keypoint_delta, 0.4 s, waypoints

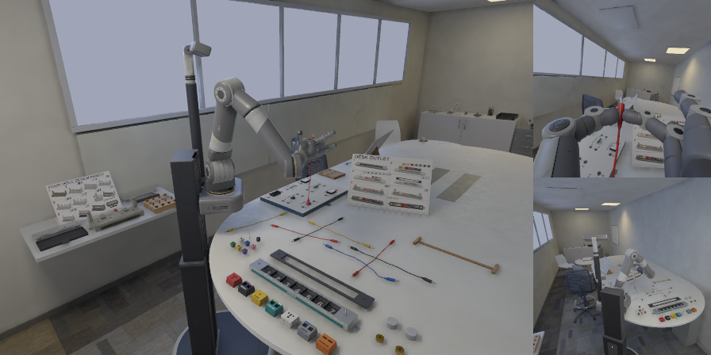R 203 358 1445, 40 -16 90, 90 -9 -42, 4, tips 0 -16 159, 30 94 176, 0 11 161, -30 94 176. Base. Camera 798, -1 35 94, 100 2 0

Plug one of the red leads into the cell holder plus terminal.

R500500500504500498496500502t500507496i500501500m500488493r500500500 B500500500
